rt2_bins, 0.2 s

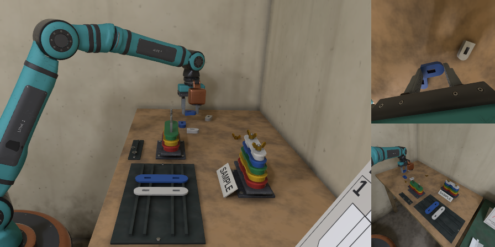R 638 570 49, 0 0 -100, 93 37 0, 51. Camera 830 -779 465, -15 93 -33, 99 17 3

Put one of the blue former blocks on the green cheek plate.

0 125 101 150 128 128 167 163
